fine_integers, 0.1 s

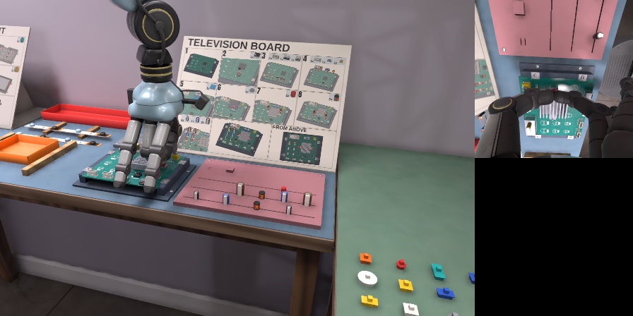R 630 -165 36, 0 0 -100, -100 10 0, 0, tips 0 -11 156, 30 120 160, 0 9 158, -30 121 160. Camera -27 -426 379, 89 14 -43, 16 -99 2
63047,-16530,3573,21102,-23270,26,0,0,-1129,15585,3034,12000,16032,0,865,15803,-3034,12087,16040

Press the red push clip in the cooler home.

63056,-16526,4023,21091,-23258,-1,0,0,78,14944,3034,11546,16387,0,-1244,14612,-3034,11638,16389
